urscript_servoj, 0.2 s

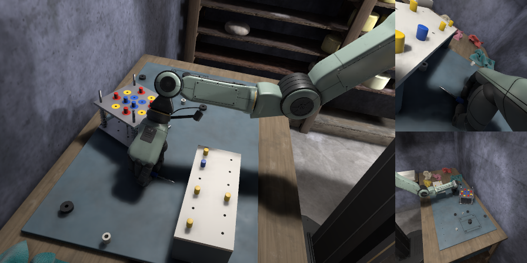R joints -7 35 59 35 -82 -72, 689 201 891, -1 0 -100, 22 98 0, 11, tips 22 35 128, 23 78 131, 8 52 90, -13 48 80. Torso joints 732. Base. Camera 547 664 1493, 5 -75 -66, -98 -17 12
servoj([-0.1274, 0.6121, 1.0229, 0.6096, -1.4230, -1.2508])
rq_move(230)
set_thumb([0.022, 0.035, 0.128])
set_index([0.023, 0.078, 0.131])
set_middle([0.008, 0.052, 0.090])
set_ring([-0.013, 0.048, 0.080])
set_torso([0.732])
set_base([0.000, 0.000, 0.0000])

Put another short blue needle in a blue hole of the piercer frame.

rq_move(243)
set_thumb([0.022, 0.039, 0.128])
set_index([0.023, 0.073, 0.131])
set_middle([0.008, 0.053, 0.089])
set_ring([-0.013, 0.049, 0.080])
set_base([0.000, 0.000, 0.0001])
